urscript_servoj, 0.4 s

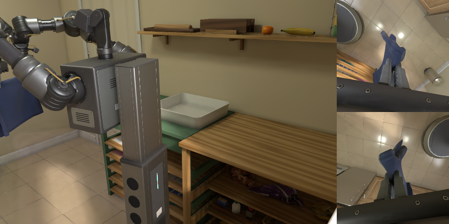R joints 130 -14 -123 57 -72 48 59, 592 24 388, 13 2 -99, -97 -20 -13, 7. L joints 137 18 -123 93 -70 35 82, 557 191 387, 13 2 -99, 97 20 14, 8. Torso joints 738. Base. Camera -791 960 704, 46 -82 -34, -88 -48 -4
servoj([2.2642, -0.2393, -2.1390, 1.0028, -1.2491, 0.8395, 1.0265]) # right
rq_move(238) # right
servoj([2.3887, 0.3056, -2.1504, 1.6273, -1.2220, 0.6186, 1.4372]) # left
rq_move(237) # left
set_torso([0.738])
set_base([0.000, 0.000, 0.0000])

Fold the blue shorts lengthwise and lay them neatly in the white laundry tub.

servoj([2.2686, -0.2274, -2.1285, 1.0200, -1.2505, 0.8291, 1.0299]) # right
rq_move(245) # right
servoj([2.3925, 0.3044, -2.1467, 1.6336, -1.2243, 0.6176, 1.4448]) # left
rq_move(243) # left
set_base([0.020, -0.001, -0.1069])
